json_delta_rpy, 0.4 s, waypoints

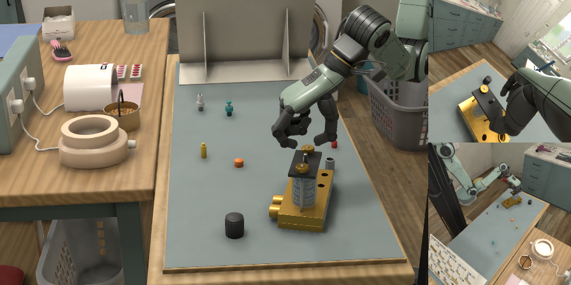R 515 280 167, 0 0 -100, 99 -14 0, 19, tips 22 30 128, 23 83 130, 8 53 89, -13 48 80. Base. Camera 1059 1447 808, -26 -86 -44, -95 31 -3

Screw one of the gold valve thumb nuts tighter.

{"arm": {"position": {"x": -12.3, "y": -21.5, "z": -11.2}, "rotation": {"roll": 0.1, "pitch": 0.3, "yaw": 17.3}, "thumb": {"thumb_x": 0.0, "thumb_y": -0.2, "thumb_z": 0.0}, "index": {"index_x": -0.7, "index_y": -0.2, "index_z": 0.1}, "middle": {"middle_x": 0.0, "middle_y": 0.0, "middle_z": 0.1}, "ring": {"ring_x": 0.0, "ring_y": 0.0, "ring_z": -0.4}}, "base": {"forward": -0.1, "left": 0.0, "turn_left": 0.0}}
